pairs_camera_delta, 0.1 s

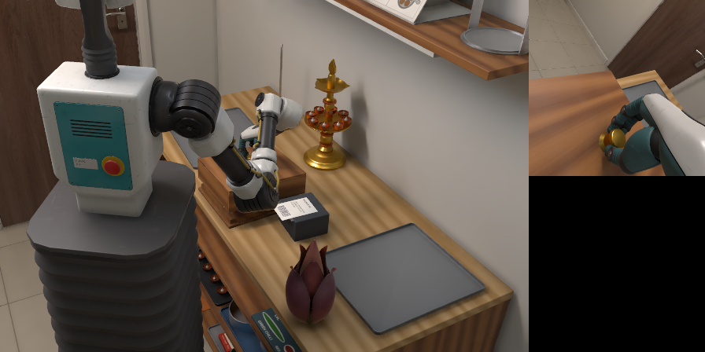R -39 -52 1861, -5 80 59, -85 -35 40, 14, tips 15 33 124, 24 62 125, 6 62 125, -10 43 56, -22 42 51. Base. Camera 1924, 2 -83 -56

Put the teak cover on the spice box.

position x=+2 y=+1 z=+4 rotation rx=-0.1 ry=+0.4 rz=+0.3 grip=-14 thumb thumb_x=+1 thumb_y=+18 thumb_z=-6 index index_x=-2 index_y=-10 index_z=-3 middle middle_x=+0 middle_y=-10 middle_z=-4 ring ring_x=+0 ring_y=+0 ring_z=+0 little little_x=+0 little_y=+0 little_z=+0 | base forward=+0 left=+0 turn_left=+0.0
